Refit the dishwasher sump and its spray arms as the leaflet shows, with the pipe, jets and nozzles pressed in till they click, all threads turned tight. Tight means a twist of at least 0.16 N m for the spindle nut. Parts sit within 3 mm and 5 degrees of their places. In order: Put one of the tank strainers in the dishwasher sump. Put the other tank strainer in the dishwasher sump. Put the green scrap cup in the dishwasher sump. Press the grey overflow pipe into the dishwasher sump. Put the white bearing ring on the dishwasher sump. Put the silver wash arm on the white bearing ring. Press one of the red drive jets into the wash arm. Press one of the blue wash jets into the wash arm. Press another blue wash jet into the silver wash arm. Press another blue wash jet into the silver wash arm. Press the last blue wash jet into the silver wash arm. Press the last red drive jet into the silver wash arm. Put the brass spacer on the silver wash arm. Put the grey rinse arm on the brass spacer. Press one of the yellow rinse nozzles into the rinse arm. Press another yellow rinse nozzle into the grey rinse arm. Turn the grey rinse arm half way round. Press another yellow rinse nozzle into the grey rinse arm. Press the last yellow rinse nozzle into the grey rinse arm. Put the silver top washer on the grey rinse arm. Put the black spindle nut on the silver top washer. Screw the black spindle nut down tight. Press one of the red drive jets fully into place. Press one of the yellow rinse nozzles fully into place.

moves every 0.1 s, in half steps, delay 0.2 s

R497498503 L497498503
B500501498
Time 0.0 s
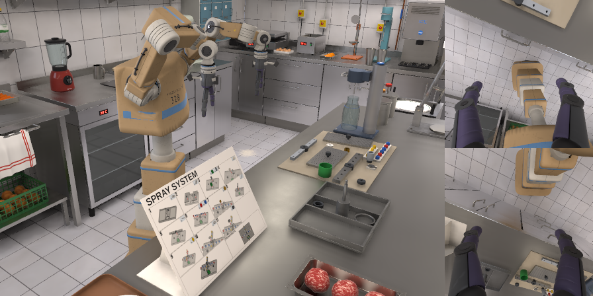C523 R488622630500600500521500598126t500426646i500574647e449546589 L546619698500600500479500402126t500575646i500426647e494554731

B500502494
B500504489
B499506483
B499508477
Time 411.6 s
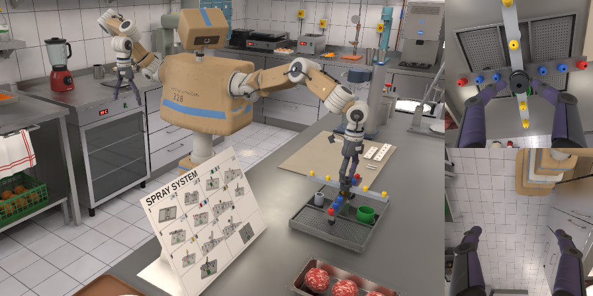C523 R398621657500600500583500444126t500426646i500574647e375546709 L609655541500600500557500582042t500529646i500471647e575575592

L499496506500390500500
L499496506500400500500
L498496506500438500500
L498496504500476500500
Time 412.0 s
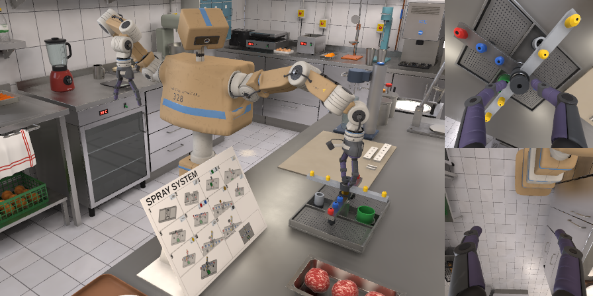C523 R398621657500600500583500444126t500426646i500574647e375546709 L609655541500600500481500598042t500529646i500471647e575578590

L498496504500496500500
hold
hold
Lt500495500i500506500
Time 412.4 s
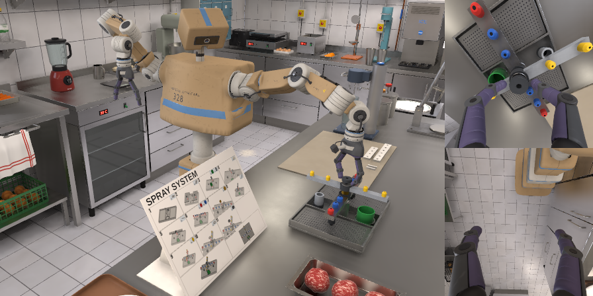C523 R398622657500600500583500444126t500426646i500574647e375546709 L609655541500600500454500589042t500529646i500471647e574580589

L498496504
Lt500495500i500506500
Lt500495500i500506500
Lt500498500i500506500
L498496504500508500500i500502499
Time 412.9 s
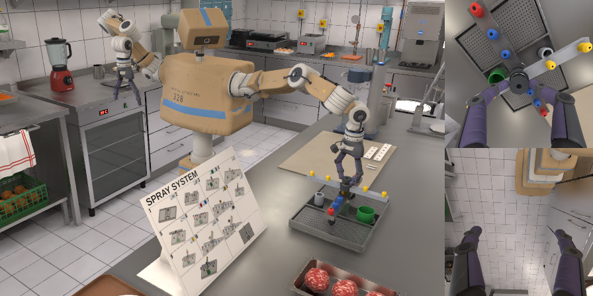C523 R398621657500600500583500444126t500426646i500574647e375546709 L609655541500600500454500589033t500525646i500476647e574580589

L500498504500544500500t500493498i500511496
L500498504500584500500t500486495i500519492
L498496504498604499500t500483493i500524490
L498496504498608499500t500483494
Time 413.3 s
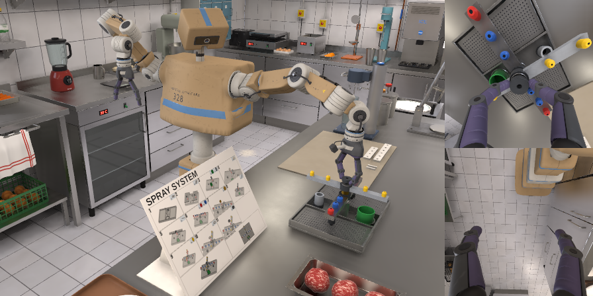C523 R398622657500600500583500444126t500426646i500574647e375546709 L609655541500600500466500594029t500524646i500478647e574580589

L498496504500606500500
L498496504500608500500
L499496502500610500500
L499494502497606501500
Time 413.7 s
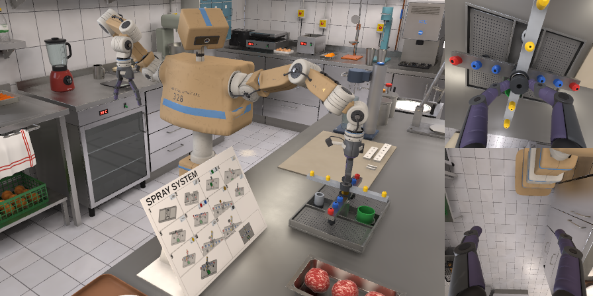C523 R398621657500600500583500444126t500426646i500574647e375546709 L609655541500600500540500592027t500523646i500479646e575576591

L499496502497608501500
L499496502498608499500
L499496502500608500500
L499496502500606500500
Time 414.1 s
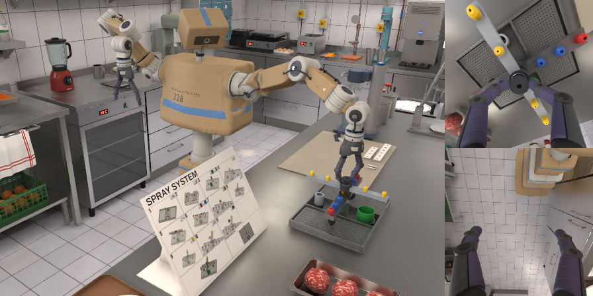C523 R398621657500600500583500444126t500426646i500574647e375546709 L609655541499600500594501535027t500523646i500479646e574573593

L499496502498606499500
L499496502498608499500
L499496502499606502500
L499496502499606502500
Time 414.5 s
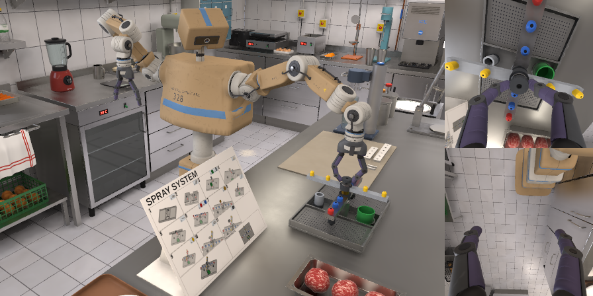C523 R398621657500600500583500444126t500426646i500574647e375546709 L609655541500600501591500458027t500523646i500479646e572571593

L499496502498608499500
L497496501498608499500
L497496501500606500500
L499496502499608502500
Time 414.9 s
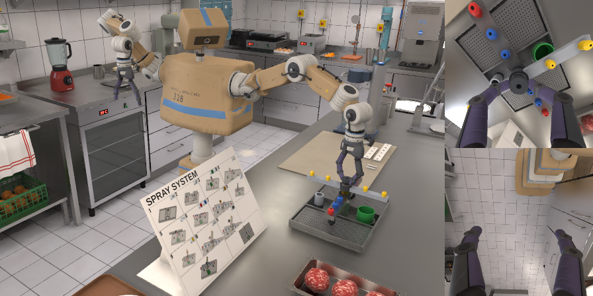C523 R399621657500600500583500444126t500426646i500574647e375546709 L609655541500600501534501406027t500522646i500479646e571571592

L498496504499610502500
L497496503499610502500
L497496503500608500500
L498496504497606501500
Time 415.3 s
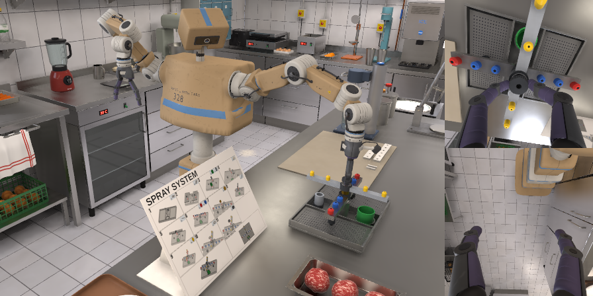C523 R398621657500600500583500444126t500426646i500574647e375546709 L609655541500600501458501409027t500522646i500478646e571572590

L498496504499608502500
L498496504500606500500
L498496504500608500500e519534497
L498496504499606502500
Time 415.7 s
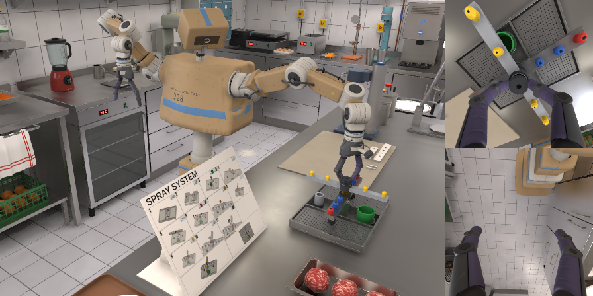C523 R398622657500600500583500444126t500426646i500574647e375546709 L609655541500600500406500465027t500522646i500478646e571575589

L498496504499608502500
L498496504499608502500
L498496504499608502500
L498496504499606502500
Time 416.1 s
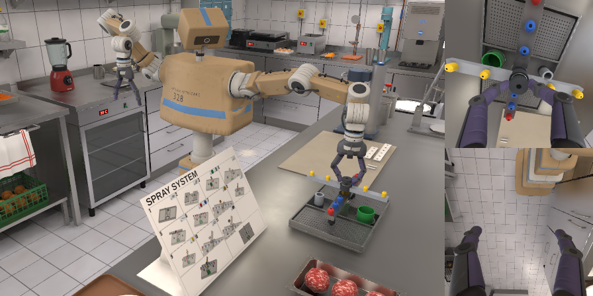C523 R398621657500600500583500444126t500426646i500574647e375546709 L609655541501600500409500542027t500522646i500478646e575582589

L498496504500606500500
L498496504498600499500
L498496504497564501500
hold
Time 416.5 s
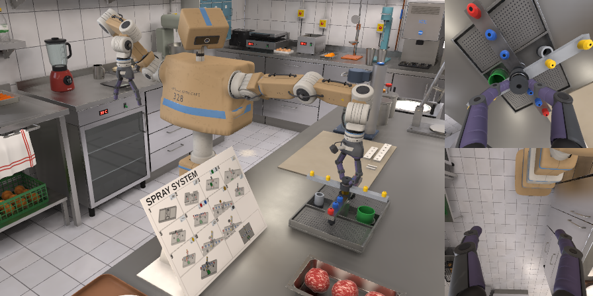C523 R398621657500600500583500444126t500426646i500574647e375546709 L609655541500600500467500594027t500522646i500479646e580589591

L498496504500502500500
hold
hold
Lt500488496i500518494
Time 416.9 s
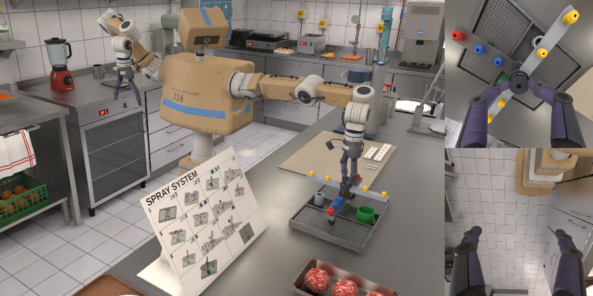C523 R398621657500600500583500444126t500426646i500574647e375546709 L609655541500600500495500600027t500522646i500479646e581591592

Lt500496499i500506499
Lt500501500i500499500
Lt500503500i500497500
Lt500504500i500495500
Lt500506500i500493500
Lt500504500i500495500
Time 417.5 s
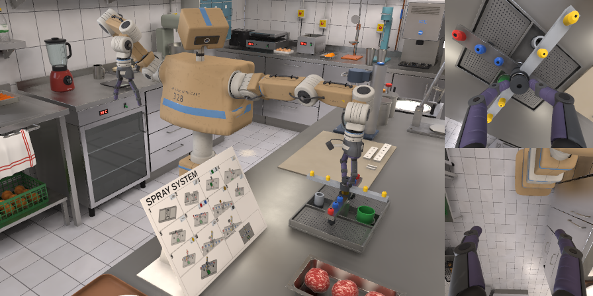C523 R398622657500600500583500444126t500426646i500574647e375546709 L609655541500600500494500600032t500525646i500477646e581591591

hold
L500496504500492500500
L500496504500456500500
L498496504500418500500e486480492
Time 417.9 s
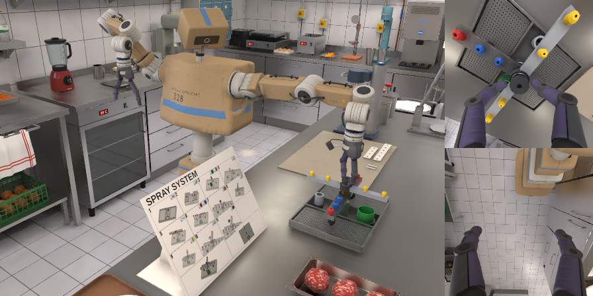C523 R398622657500600500583500444126t500426646i500574647e375546709 L609655541500600500494500600042t500530646i500471647e581591592

L496496505500398500500
L496496505500392500500
L498496504498390499500
L500496504498394499500
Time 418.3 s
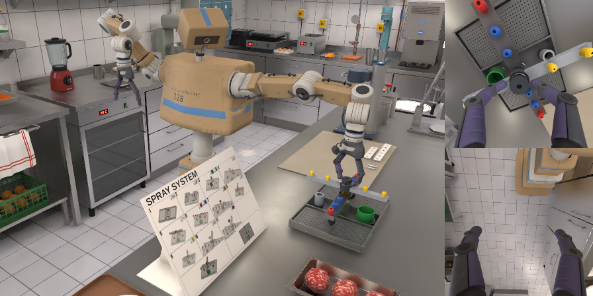C523 R398622657500600500583500444126t500426646i500574647e375546709 L608655540500600500439500579042t500530646i500471647e579588590

L500496504500392500500
L498496504500394500500
L498496504501394498500
L498496504501396498500
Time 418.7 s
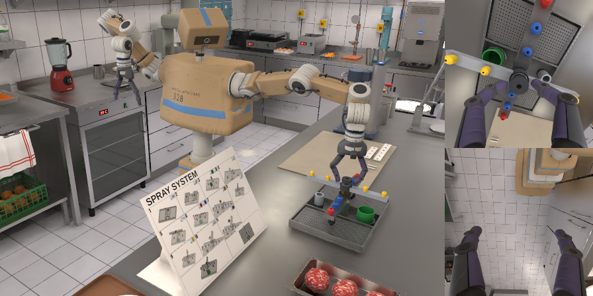C523 R398622657500600500583500444126t500426646i500574647e375546709 L609655541500600500401500512042t500530646i500471647e575581589

L498496504500394500500
L498496504498392499500
L498496504501394498500
L498494504501392498500
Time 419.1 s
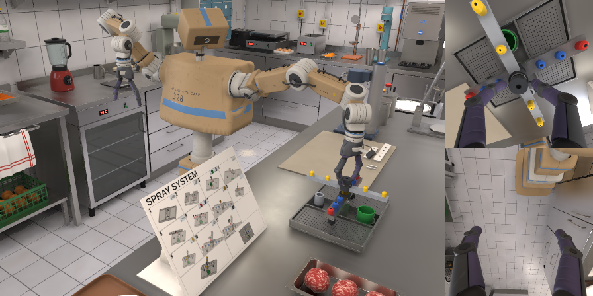C523 R398622657500600500583500444126t500426646i500574647e375546709 L609655541499600500420500440042t500530646i500471647e572576589

L498496504501396498500
L498496504501396498500
L498496504500392500500
L499496502498394499500
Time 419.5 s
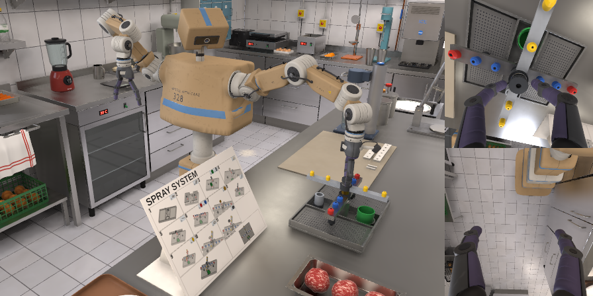C523 R398621657500600500583500444126t500426646i500574647e375546709 L609655541500600501487501401042t500530646i500471647e571572591

L500496504501392498500
L500496504501394498500
L498496504500392500500
L498496504500392500500
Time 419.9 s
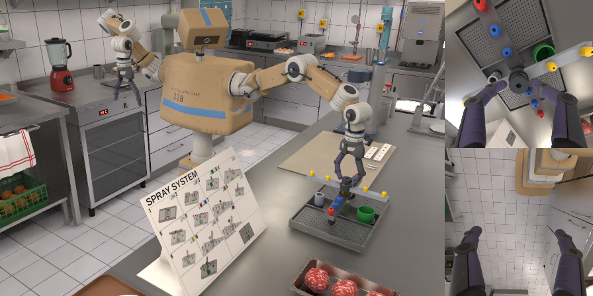C523 R398621657500600500583500444126t500426646i500574647e375546709 L609655541500600500560501420042t500530646i500471647e572571592

L498496504501394498500
L499496502501392498500
L499496502500392500500
L500496504500392500500
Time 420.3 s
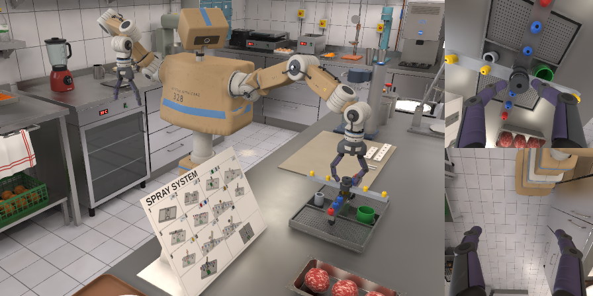C523 R398621657500600500583500444126t500426646i500574647e375546709 L609655541500600500599500486042t500530646i500471647e573571593

L499498506500394500500
L498496504500394500500
L498496504500392500500
L498496504502392501500
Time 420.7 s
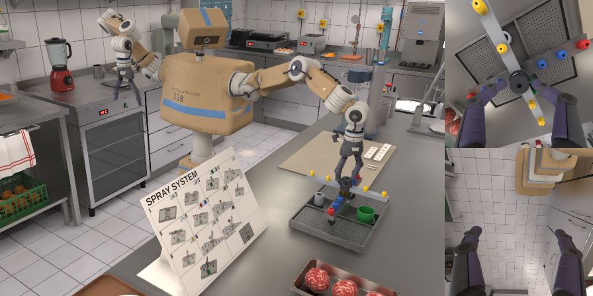C523 R398621657500600500583500444126t500426646i500574647e375546709 L609655541500600499580501560042t500530646i500471647e575573593

L498496504500394500500
L500498504500396500500
L498498506500394500500
L498498506500400500500
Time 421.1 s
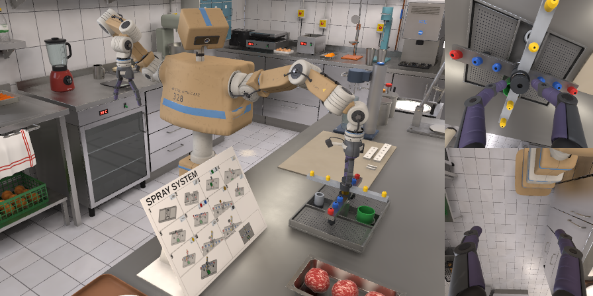C523 R398622657500600500583500444126t500426646i500574647e375546709 L609655540500600499513501599042t500530646i500471647e575577591

L498496504500436500500
hold
hold
hold
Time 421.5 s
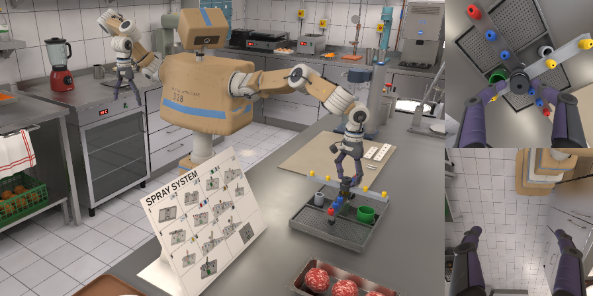C523 R398621657500600500583500444126t500426646i500574647e375546709 L609655540500600500457500590042t500530646i500471647e574581589

L499496506500500500500t500495500i500505500
hold
Lt500495500i500505500
Lt500495500i500505500
Lt500495500i500505500
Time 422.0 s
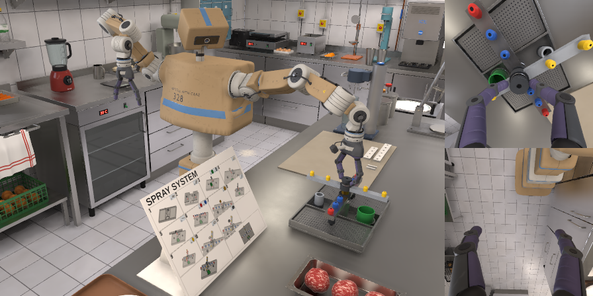C523 R398621657500600500583500444126t500426646i500574647e375546709 L609655541500600500457500590034t500526646i500475647e574581589

L498496506500508500500t500500499i500505500
L498496504500544500500t500494498i500508498
L498498504500584500500t500488496i500517494
L498496506500606500500t500482494i500524490
L499496506500608500500
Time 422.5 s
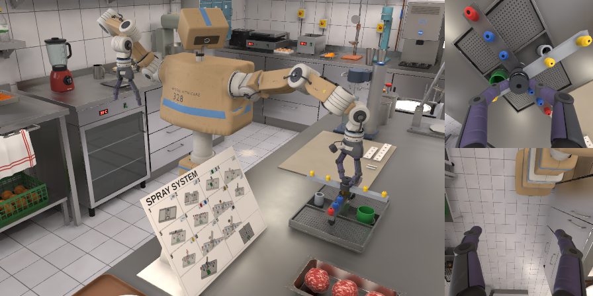C523 R398621657500600500583500444126t500426646i500574647e375546709 L609655541500600500468500595030t500524646i500477647e574580589

L498496504500606500500t500482494i500524490
L498496504500606500500t500483494
L498496504500608500500
L498496504499608502500
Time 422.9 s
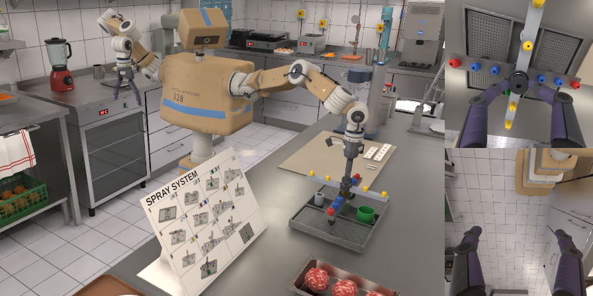C523 R398621657500600500583500444126t500426646i500574647e375546709 L609655541500600501544499590028t500522646i500478646e575576591

L498496504497608501500
L498496504498608499500
L498496504498606499500
L498496504500608500500
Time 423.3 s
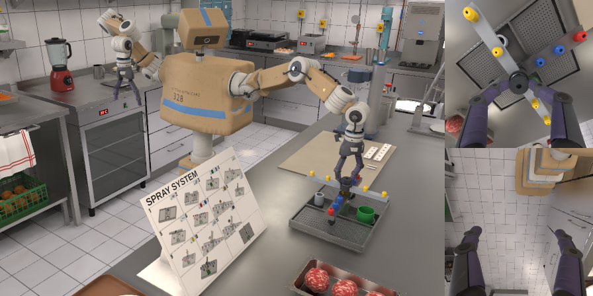C523 R398621657500600500583500444126t500426646i500574647e375546709 L609655541500600500595500532027t500522646i500478646e574573593

L498496504500608500500
L498496504500606500500
L498496504500608500500
L498496504499610502500
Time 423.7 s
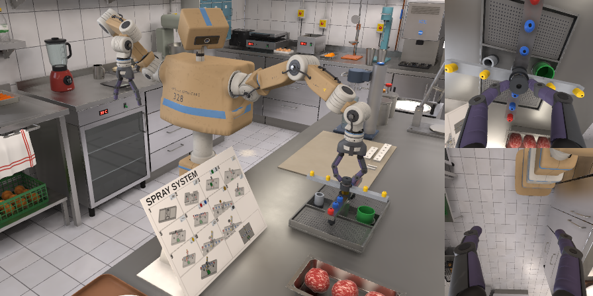C523 R398621657500600500583500444126t500426646i500574647e375546709 L609655541500600500590500456027t500522646i500479646e573571593

L498496504499606502500
L498496504498606499500
L498496504498606499500
L498496504499608502500
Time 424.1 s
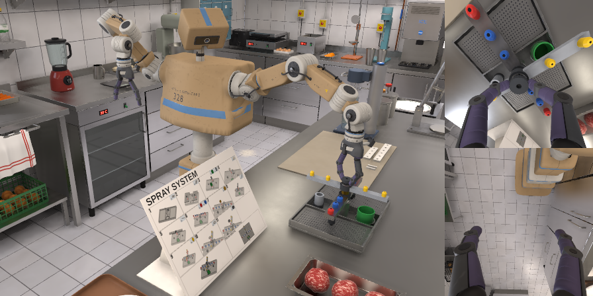C523 R398621657500600500583500444126t500426646i500574647e375546709 L609655541500600501531501405027t500522646i500479646e571571592

L498496504499608502500e503524488
L498496504500608500500
L498496504500606500500
L498496504499608502500
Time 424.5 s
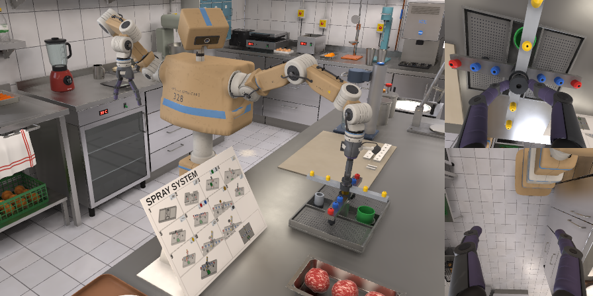C523 R398621657500600500583500444126t500426646i500574647e375546709 L609655541500600500455500411027t500522646i500478646e571572590

L498496504499608502500
L498496504499606502500
L498496504500608500500
L498496506500608500500
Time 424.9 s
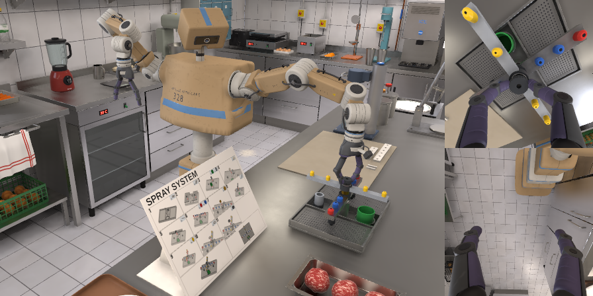C523 R398622657500600500583500444126t500426646i500574647e375546709 L609655541500600500405500469027t500522646i500478646e572577589

L498496506500610500500
L498496504499608502500
L498496506499608502500
L499496506499606502500
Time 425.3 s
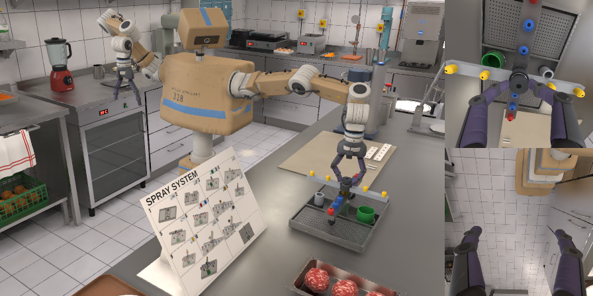C523 R398621657500600500583500444126t500426646i500574647e375546709 L609655541501600500411500546027t500522646i500478646e575583589

L498496504500606500500
L498496504500600500500
L498496504500566500500
hold
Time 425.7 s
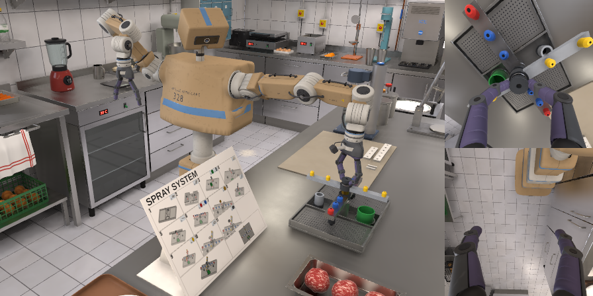C523 R398621657500600500583500444126t500426646i500574647e375546709 L609655541500600500469500595027t500522646i500478646e581590591

hold
hold
Lt500491497i500513496
Lt500501500i500501500
Lt500502500i500498500
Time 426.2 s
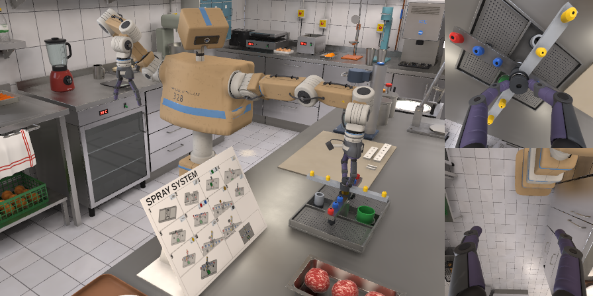C523 R398621657500600500583500444126t500426646i500574647e375546709 L609655541500600500498500600029t500523646i500478647e582592592

Lt500504500i500496500
Lt500505500i500494500
Lt500505500i500494500
Lt500503500i500496500
Lt500501500
L498496506500476500500
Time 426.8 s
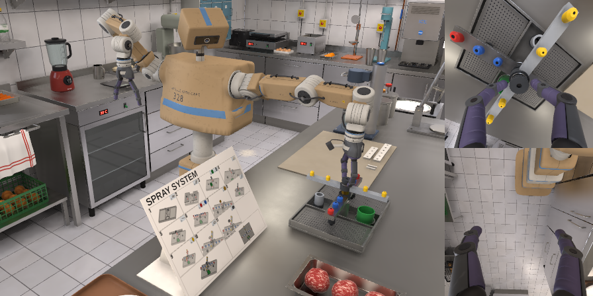C523 R398621657500600500583500444126t500426646i500574647e375546709 L609655541500600500497500600041t500529646i500472647e582591592

L498498506500434500500e490484498
L498496504500402500500
L498496504498392499500
L498496506498388499500
